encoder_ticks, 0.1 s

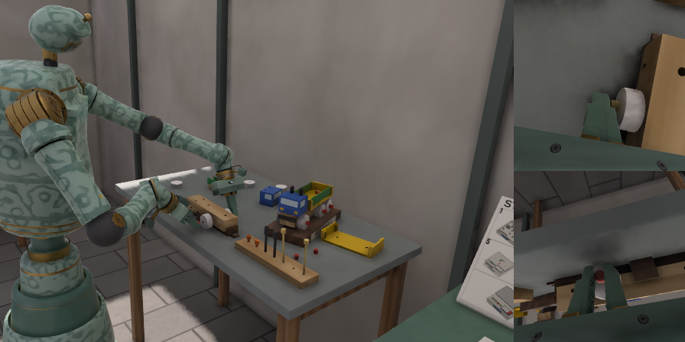R joints 35 26 -70 107 22 -74 75, 460 -28 28, 65 29 -71, -40 92 0, 13. L joints 67 10 -74 49 94 -67 -15, 609 40 31, 18 -38 -91, -91 -41 0, 0. Torso joints 355. Base. Camera 313 -1375 658, 24 92 -31, 97 -24 4
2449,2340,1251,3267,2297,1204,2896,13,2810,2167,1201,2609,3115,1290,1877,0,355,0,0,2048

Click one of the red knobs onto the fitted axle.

2449,2338,1250,3263,2287,1211,2896,0,2810,2170,1200,2615,3114,1290,1881,0,355,0,0,2048
